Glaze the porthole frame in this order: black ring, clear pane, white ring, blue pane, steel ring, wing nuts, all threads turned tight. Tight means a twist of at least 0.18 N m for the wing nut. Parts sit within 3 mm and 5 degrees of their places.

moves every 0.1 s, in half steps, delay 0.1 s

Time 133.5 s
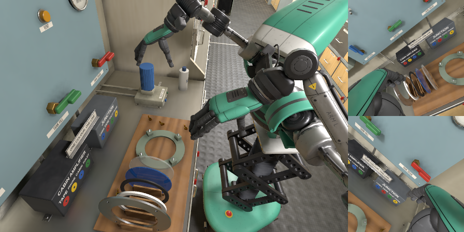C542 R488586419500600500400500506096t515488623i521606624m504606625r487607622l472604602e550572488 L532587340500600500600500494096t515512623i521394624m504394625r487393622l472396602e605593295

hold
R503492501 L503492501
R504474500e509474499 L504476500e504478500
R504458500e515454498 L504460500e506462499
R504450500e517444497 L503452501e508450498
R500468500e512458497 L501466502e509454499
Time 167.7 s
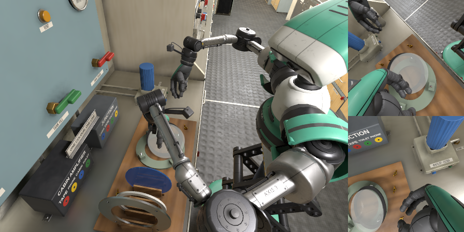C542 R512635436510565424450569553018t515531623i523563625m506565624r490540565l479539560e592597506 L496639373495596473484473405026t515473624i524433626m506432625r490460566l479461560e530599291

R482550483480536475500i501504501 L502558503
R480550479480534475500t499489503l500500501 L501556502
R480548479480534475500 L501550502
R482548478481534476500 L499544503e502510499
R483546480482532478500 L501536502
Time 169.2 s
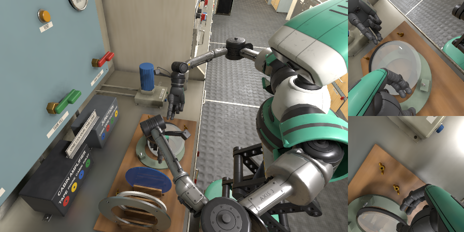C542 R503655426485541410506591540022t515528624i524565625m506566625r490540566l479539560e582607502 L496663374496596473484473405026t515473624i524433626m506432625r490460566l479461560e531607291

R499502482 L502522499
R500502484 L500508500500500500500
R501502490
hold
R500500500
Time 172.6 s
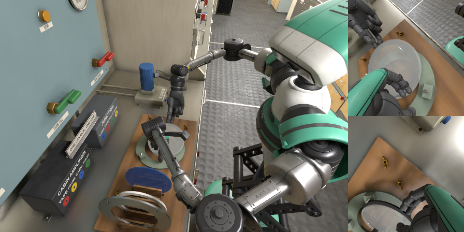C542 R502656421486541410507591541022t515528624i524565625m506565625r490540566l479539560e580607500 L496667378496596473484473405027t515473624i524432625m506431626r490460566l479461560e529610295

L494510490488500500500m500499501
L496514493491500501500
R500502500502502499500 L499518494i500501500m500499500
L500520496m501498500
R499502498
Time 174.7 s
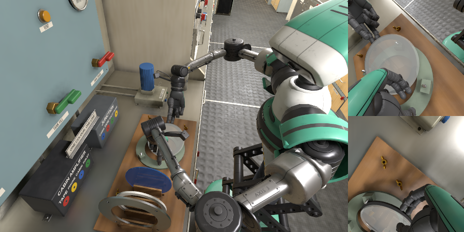C542 R503657421485542411507591542022t515528624i524565625m506566625r490540566l479539560e580607500 L495668376495595468485468407025t515473624i524431626m506435625r490460566l479461560e528610296

L487464475501502497500i500501500m501487502
R500500500 L479460457503502498500i500502499m501498500
L477466446506500499500m500510498
R502502499 L481472453506500499500m500512497
L490484471m500510498
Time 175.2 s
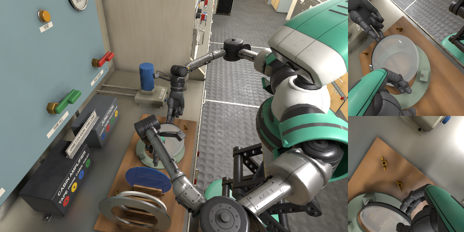C542 R502657422485542411508591541022t515528624i524565625m506566625r490540566l479539560e580607500 L492662370496595469483469406032t515474624i524432625m507420628r490460566l479461560e531607291

hold
hold
R500500500
hold
hold
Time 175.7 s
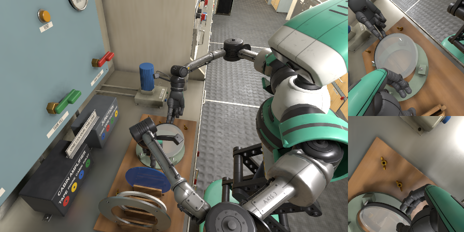C542 R502658422485542411508591541022t515528624i524565625m506566625r490540566l479539560e580607500 L490659365496596471483471406026t515474624i524433625m507433625r490460566l479461560e532607289

hold
R502498499 L500500500
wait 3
Lt501500500i500499501
Lt518492500i501485501m500493502r500500502
Lt541475491i502463497m500475505r499499520l500501507
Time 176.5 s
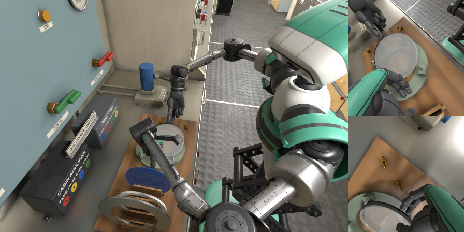C542 R503657421485542411508591541022t515528624i524565625m506566625r490540566l479539560e580607500 L490659365496596471483471406026t515474624i524432625m507433625r490460566l479461560e532607289

R502500499 Lt548456476i503441483m499444497r496469550l496491531
Lt532444461i501446476m498433483r492416542l486456543
Lt503446457i500466478m498449478r493400507l480420518
Lt487464472i500484486r497434485l484429494
Lt492487489i500494494m499492493r500478486l491465485
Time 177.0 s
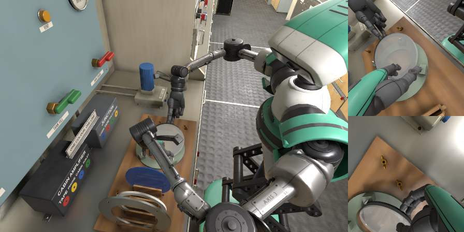C542 R503657421485542411508591541022t515528624i524565625m506566625r490540566l479539560e580607500 L490659365496596471483471406036t571413586i526364605m505360615r483383617l465418605e532607289

Lt494499502i501503502m499509506r501500500l497493493
Lt494508511i502512511m500558519r502529515l501511507
Lt487514516i502524518m501599491r505582506l509546514
Lt480519515i502521515m501588449r507595464l519575490
Lt480515508m503544440r505563440l517564458
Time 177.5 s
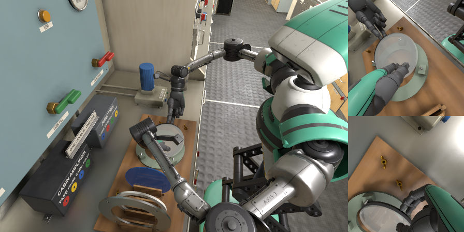C542 R503657421485542411508591541022t515528624i524565625m506566625r490540566l479539560e580607500 L490659365496596471483471406000t553406586i528371610m503416625r485400620l461400600e532607289

Lt487508504i500509504r502519455l516530456
Lt494503500i500507503l504504476
Lt499503502m500500496
L500502500t500502501i500502501m500500498r500500498
L496514498t500502500r500500498l500500498
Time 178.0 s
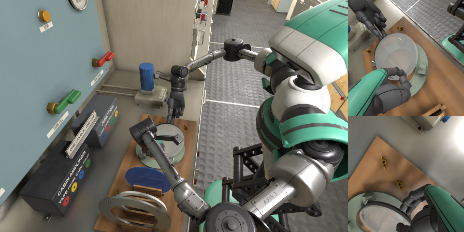C542 R503657421485542411508591541022t515528624i524565625m506566625r490540566l479539560e580607500 L490659365496596471483471406000t533420594i529389621m506460566r490464563l479463558e532607289

L493526497503500501500t500501499r500500498
L492534495r500500498l500500498e504506495
L494530494503498501500l500500498
L495518496r500499499
L499506498r500499499l500499499
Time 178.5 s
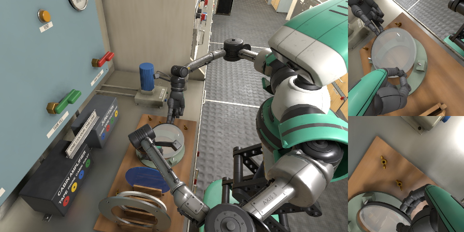C542 R503658421485542411508591541022t515528624i524565625m506566625r490540566l479539560e580608500 L489665364496596472484472405000t533422594i529390621m506460564r490464560l478463555e533608288

hold
Lr500499499
hold
L500502500
L500506500
L500510500
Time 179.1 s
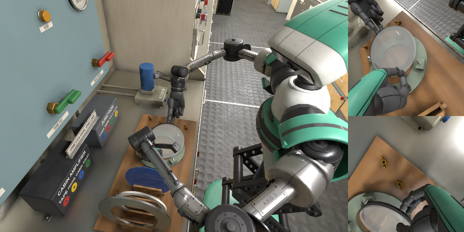C542 R503657421485542411508591541022t515528624i524565625m506566625r490540566l479539560e580607500 L489666364496596473484473405000t533422594i529390621m506460564r490462559l478462554e533608288

L500510500
L501506502
L502502503
L506500506
L508498509
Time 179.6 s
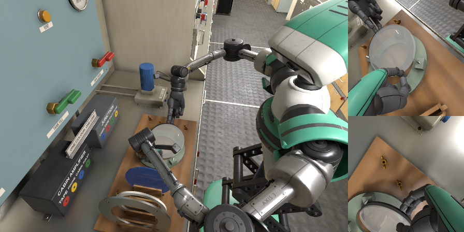C542 R503657421485542411508591541022t515528624i524565625m506566625r490540566l479539560e580607500 L489668365496596473484473405000t533422594i529390621m506460564r490462559l478462554e533609289

L508496509
L506494510
L506496510
L506496513
L506496513
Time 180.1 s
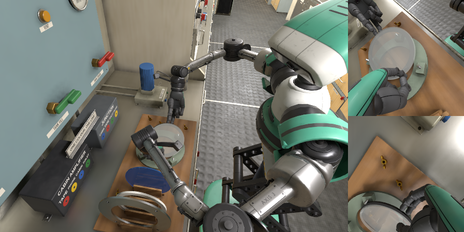C542 R503657421485542411508591541022t515528624i524565625m506566625r490540566l479539560e580607500 L491667367496596473484472405000t533422594i529392622m506460564r490462559l478462554e532609289

L506496513i500497499
L503496512
L502496511
L501496509i500497499
Ri499500500 Li500497499
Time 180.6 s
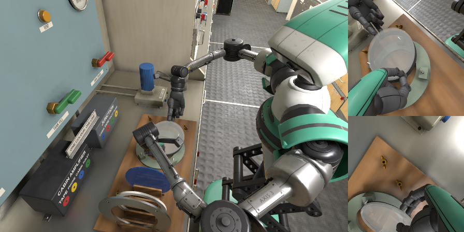C542 R503657421485542411508591541022t515528624i524565625m506566625r490540566l479539560e580607500 L491666370496596473484473405000t533422594i529392622m506460564r490462559l478462554e531609291

Li500496499
hold
hold
Ri501500500 L501500502i501497499
hold
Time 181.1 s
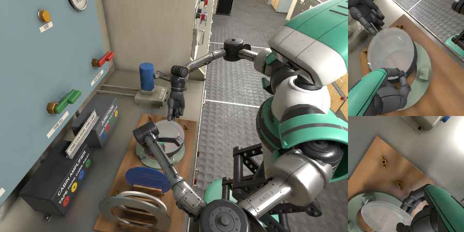C542 R503657421485542411508591541022t515528624i523565625m506566625r490540566l479539560e580607500 L491666370496596473484473405000t533422594i528389621m506460564r490462559l478462554e531609291

L503498505i501497498
L504496507i501497498
L505496509
L504496507i500500499
L504496507i499501500
